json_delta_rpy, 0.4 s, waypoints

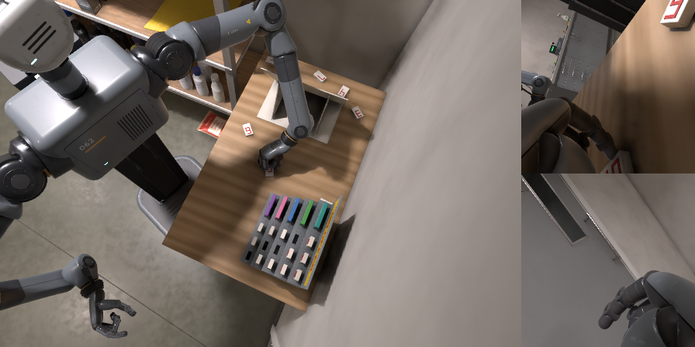R 420 -368 116, 87 44 -21, 47 -87 14, 23, tips 16 19 123, 26 74 125, 6 44 75, -13 40 67. L 368 306 19, 34 -36 -87, 58 81 -11, 13, tips 16 -26 123, 25 -67 124, 6 -44 73, -13 -40 65. Base. Camera 614 0 1145, -21 22 -95, 72 69 0

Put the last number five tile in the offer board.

{"right": {"position": {"x": 0.1, "y": 0.0, "z": -0.1}, "grip": 0.25, "thumb": {"thumb_x": -0.5, "thumb_y": 0.2, "thumb_z": 0.0}, "index": {"index_x": -0.5, "index_y": 0.1, "index_z": 0.0}, "middle": {"middle_x": 0.0, "middle_y": 0.3, "middle_z": -0.2}, "ring": {"ring_x": 0.0, "ring_y": 0.0, "ring_z": 0.1}}, "left": {"position": {"x": 0.3, "y": 0.1, "z": 21.3}, "rotation": {"roll": -0.1, "pitch": 0.0, "yaw": 0.0}, "grip": 0.00, "thumb": {"thumb_x": 1.1, "thumb_y": -5.7, "thumb_z": -1.2}, "index": {"index_x": -0.5, "index_y": 6.4, "index_z": -1.0}, "middle": {"middle_x": 0.0, "middle_y": 0.0, "middle_z": -4.1}, "ring": {"ring_x": 0.0, "ring_y": 0.0, "ring_z": -4.3}}, "base": {"forward": 0.1, "left": 0.0, "turn_left": 0.0}}
